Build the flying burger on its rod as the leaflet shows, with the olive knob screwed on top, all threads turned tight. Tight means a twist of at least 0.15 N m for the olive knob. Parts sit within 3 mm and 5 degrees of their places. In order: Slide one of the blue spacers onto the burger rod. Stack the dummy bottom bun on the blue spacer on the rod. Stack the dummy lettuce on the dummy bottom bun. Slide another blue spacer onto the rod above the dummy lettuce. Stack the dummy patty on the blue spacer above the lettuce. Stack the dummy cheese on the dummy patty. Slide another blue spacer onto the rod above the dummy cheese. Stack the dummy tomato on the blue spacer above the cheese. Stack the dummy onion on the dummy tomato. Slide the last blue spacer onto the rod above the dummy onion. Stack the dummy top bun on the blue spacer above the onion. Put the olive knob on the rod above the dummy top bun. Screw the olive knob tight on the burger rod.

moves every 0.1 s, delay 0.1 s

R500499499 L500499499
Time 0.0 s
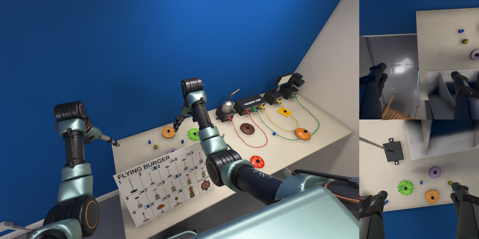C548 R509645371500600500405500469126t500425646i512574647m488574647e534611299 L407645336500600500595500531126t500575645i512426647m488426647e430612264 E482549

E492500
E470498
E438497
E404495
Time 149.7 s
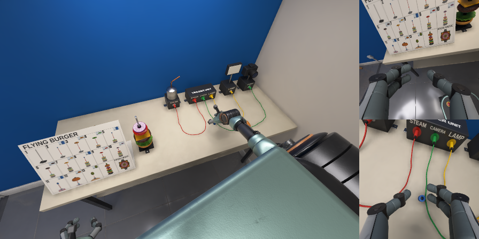C552 R554690403486580559585478549032t500475646i512523646m488524647e579614297 L412660259464569563593527524032t500525646i512476647m488476647e471604154 E470552

R503501500500504500500
hold
hold
hold
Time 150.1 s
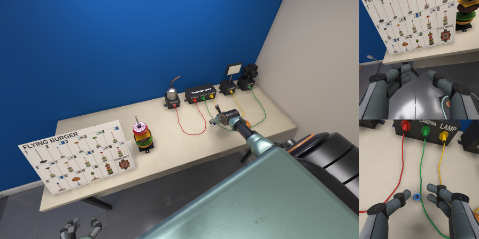C552 R557691404491580560588478542032t500475646i512523646m488524647e578614298 L412660259464569563593527524032t500525646i512476647m488476647e471604154 E470552

hold
hold
R498499499
hold
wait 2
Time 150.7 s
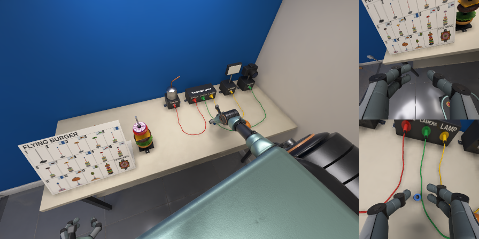C552 R556691404491580560588478542032t500475646i512523646m488524647e577614297 L412660259464569563593527524032t500525646i512476647m488476647e471604154 E470552

R499506499t500502499m500499499
R498512498t500505499i500497500m500496499
R498513499t500501500i500500501m500499500
R499512499t500503500i500498500m500497500
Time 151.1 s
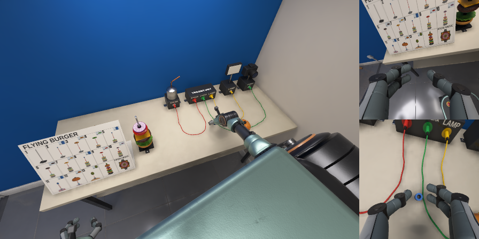C552 R556696404491580559588478542027t500478645i512522647m488522646e574615298 L412660259464569563593527524032t500525646i512476647m488476647e471604154 E470552

R499510499t500501500i500498500
R500508499t500502500m500499500
R500504499t500499500i500499500m500501500
Rt500503499i500498499m500498499
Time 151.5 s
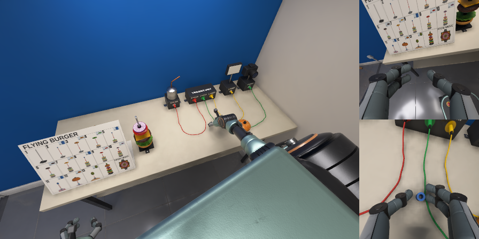C552 R556700404491580560588478542024t500479645i512521647m488520646e572616299 L412660259464569563593527524032t500525646i512476647m488476647e471604154 E470552

Rt500499500i500500501m500501500
Rt500503500i500498500m500498500
Rt500504499i500496499m500497500
R501499499t500502501i500496500m500498501
R502500499t500503501i500496500m500497501
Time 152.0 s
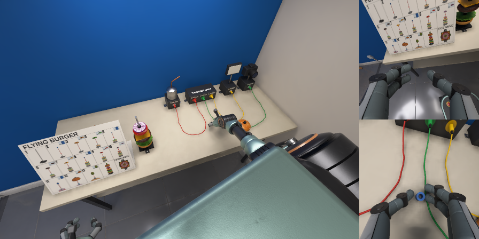C552 R556700404491580560588478542019t500482644i512518646m488518646e572616300 L412660259464569563593527524032t500525646i512476647m488476647e471604154 E470552

R503501499t500503501i500496501m500496501
R502501499t500505500i500495500m500495500
Rt500501500i500499500m500499500
R499500499t500504499i500497499m500496499
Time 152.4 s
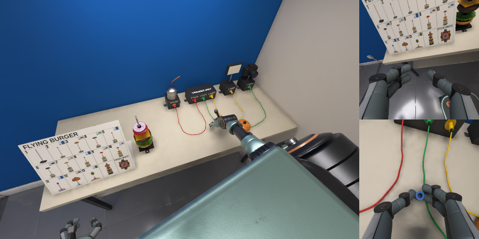C552 R557701404491580560588478542012t500485646i512513647m488515647e571616300 L412660259464569563593527524032t500525646i512476647m488476647e471604154 E470552

Rt500505498i500497499m500495498
Rt500506498i500496499m500494498
hold
R500498499m500494498
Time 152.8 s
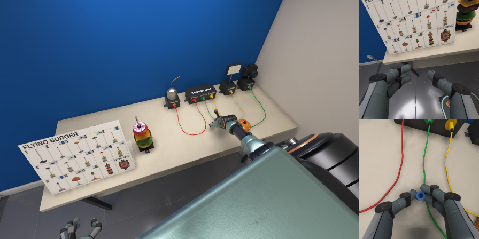C552 R557701404491580560588478542008t500487645i512510646m488515647e571616300 L412660259464569563593527524032t500525646i512476647m488476647e471604154 E470552

R500497499
R500492500
R500487500
R499486498500498500500
